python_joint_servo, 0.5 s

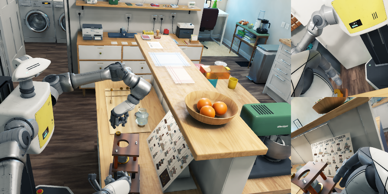R joints 20 69 3 88 -53 78 -169, 524 -361 1090, -29 82 -50, 94 33 0, 19, tips 16 33 134, 25 69 135, 6 68 135, -11 69 131. L joints 96 37 -57 93 137 -92 -64, 506 -31 1097, 0 0 -100, 86 52 0, 18, tips 15 -27 134, 16 -75 135, 7 -47 80, -11 -44 71. Torso joints 640. Base. Camera 591 -1080 1888, 3 86 -50, 100 1 8
right.servo_j([0.351, 1.206, 0.054, 1.538, -0.917, 1.353, -2.948])
right.gripper.move(0.019)
right.move_thumb(0.016, 0.033, 0.134)
right.move_index(0.025, 0.069, 0.135)
right.move_middle(0.006, 0.068, 0.135)
right.move_ring(-0.011, 0.069, 0.131)
left.servo_j([1.668, 0.642, -0.993, 1.620, 2.384, -1.613, -1.112])
left.gripper.move(0.018)
left.move_thumb(0.015, -0.027, 0.134)
left.move_index(0.016, -0.075, 0.135)
left.move_middle(0.007, -0.047, 0.080)
left.move_ring(-0.011, -0.044, 0.071)
torso.move(0.640)
base.move(0.000, 0.000, 0.000)

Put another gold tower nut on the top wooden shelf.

right.servo_j([0.351, 1.207, 0.054, 1.541, -0.918, 1.351, -2.945])
right.move_index(0.025, 0.068, 0.136)
left.servo_j([1.625, 0.743, -0.991, 1.710, 2.382, -1.571, -1.070])
left.gripper.move(0.021)
left.move_thumb(0.015, -0.025, 0.134)
left.move_index(0.016, -0.076, 0.135)
